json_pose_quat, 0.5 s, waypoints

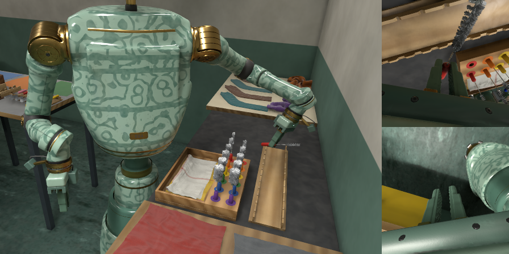R 247 -237 46, 13 -2 -99, -99 9 -13, 15. L 121 531 111, -9 -38 -92, 53 -80 28, 13. Base. Camera 987 -77 646, -86 26 -43, 27 96 5
{"right": {"position": [0.247, -0.237, 0.046], "rotation": [0.044, -0.674, 0.736, -0.050], "gripper": 0.015}, "left": {"position": [0.121, 0.531, 0.111], "rotation": [0.173, 0.945, 0.262, -0.094], "gripper": 0.013}, "base": [0.000, 0.000, 0.000]}

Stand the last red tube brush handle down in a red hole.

{"left": {"position": [0.122, 0.514, 0.123], "rotation": [0.185, 0.975, 0.122, 0.032], "gripper": 0.009}, "base": [0.000, 0.000, -0.001]}
